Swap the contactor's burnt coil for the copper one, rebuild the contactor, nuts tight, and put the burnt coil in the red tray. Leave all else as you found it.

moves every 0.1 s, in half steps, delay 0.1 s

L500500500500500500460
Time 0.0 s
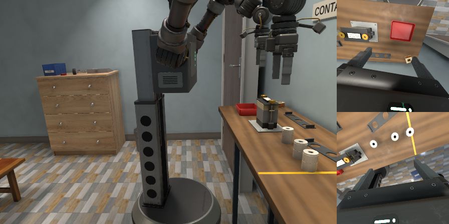C515 R583526418500600500477500403110e521441421 L609522523500600500522500597110e580429581

L508508508500496500460
L522522519500488500460
L542542534500482500465
L556558545500480500500
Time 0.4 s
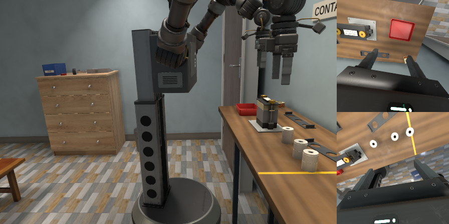C515 R583526418500600500477500403110e521441421 L613527526500600500516500599067e584431583

L562570553500482500500
L564574553500482500500
L564574551500482500500e567550529
L564572551500480500500e567554531
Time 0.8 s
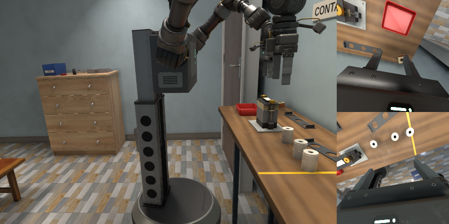C515 R583526418500600500477500403110e521441421 L625540535500600500504500600058e593437586

L564574553500480500500e566560535
L562576553500482498500e562564534
L561576548500482498500e557566531
L557578546500482498500e555572531
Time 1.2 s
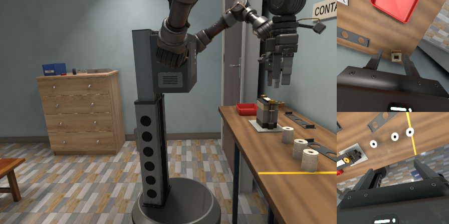C515 R583526418500600500477500403110e521441421 L638555545500600500491500600058e607449592

L547572537500480500500
L531560527500480500500
L515538514500486498500e520536511
L503516505
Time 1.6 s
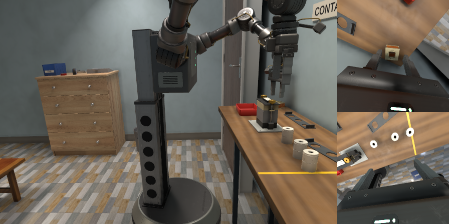C515 R583526418500600500477500403110e521441421 L646569552499600500477500597058e616462597

L500502500
hold
hold
L504506499
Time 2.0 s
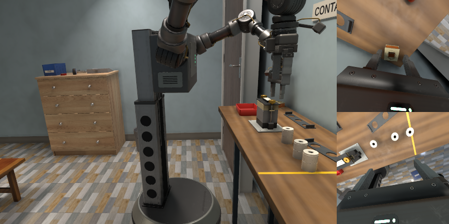C515 R583526418500600500477500403110e521441421 L647570552500600500476500597058e617465598

L509514498500498502500
L509528498
L502538498
L500540500
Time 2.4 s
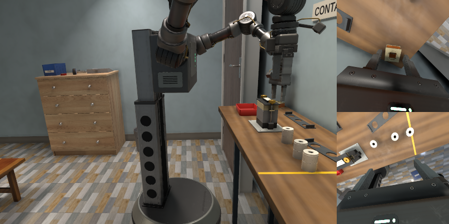C515 R583526418500600500477500403110e521441421 L648575552499600500475500597058e619469596

L500532502
L500520502
hold
hold
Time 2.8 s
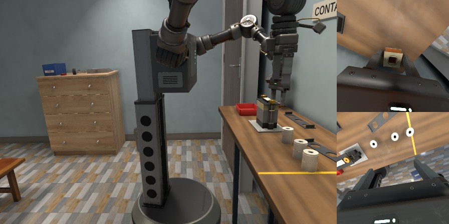C515 R583526418500600500477500403110e521441421 L648579552499600500475500597058e620472596

L498500500500500500460
L498500500500500500460
L500500500500500500460
L500500500500500500460
L500500500500500500490
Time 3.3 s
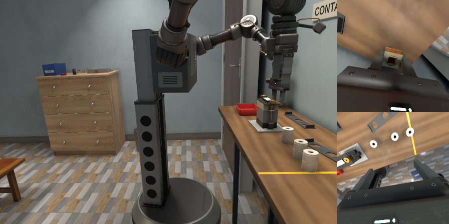C515 R583526418500600500477500403110e521441421 L648579552499600500475500597045e620472596

L500500500498500498490
L500500500498500498490
L500500500500500500500
hold
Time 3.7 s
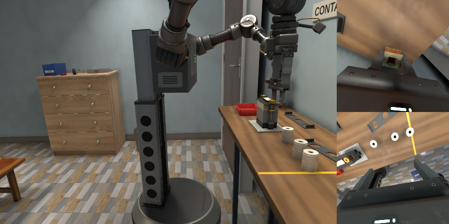C515 R583526418500600500477500403110e521441421 L648579552500600500475500597045e620472596

hold
hold
hold
hold
L500474500
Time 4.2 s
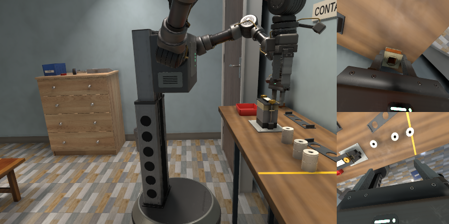C515 R583526418500600500477500403110e521441421 L648579552500600500475500597045e620472596

L496448501500498500500
L477420503500484500500
R498498502 L454408504500470500500e482440537
L441402505500462500500e481444547
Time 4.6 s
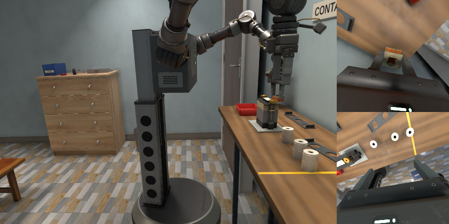C515 R583526418500600500477500403110e521441421 L645568552500600500468500595045e618466598

L437406507500460500500
L436406504500458500500
L438410505500458500500
L446428504500458502500
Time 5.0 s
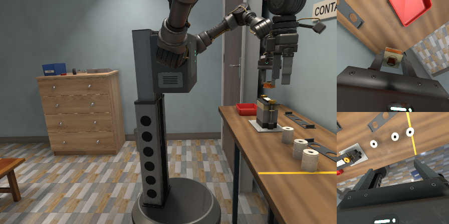C515 R583526418500600500477500403110e521441421 L632549553501600500443501582045e613454607

L458450503500462502500
L479474502502476502500
L494490501502490500500
hold
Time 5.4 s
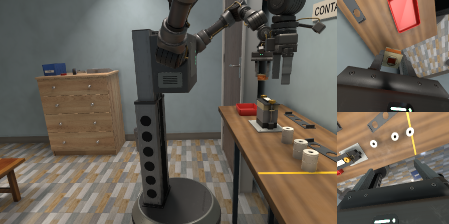C515 R583526418500600500477500403110e521441421 L625540554500600500427500568045e609447611

hold
hold
B499500497
B497500488
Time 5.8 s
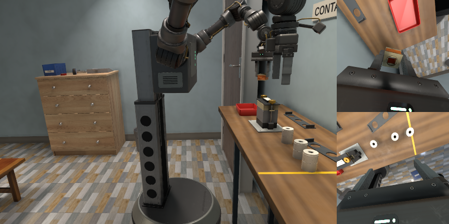C515 R583526418500600500477500403110e521441421 L625540554500600500427500568045e609447611

B495500476
R495500497 B492500463
L495496497 B490500451
L495496497 B488501442
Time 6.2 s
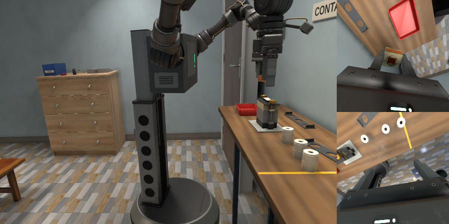C515 R564526411500600500467500406110e503441421 L621540542500600500434500575045e611447600

R496498499 B486501434
B484501430
B483501427
B483501425
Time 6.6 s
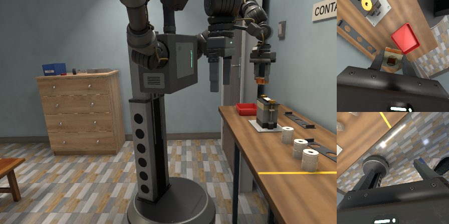C515 R530526403500600500450500413110e477441423 L610540521500600500449500586045e611447583

B484501426
L500500500 B485501429
B486501435
B487501442
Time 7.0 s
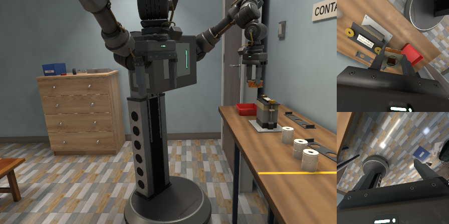C515 R488526403500600500432500426110e440441435 L592540500500600500470500595045e607447560

B489501452
B492501463
R504500501 L503500503 B495500475
R506500499 B497500488
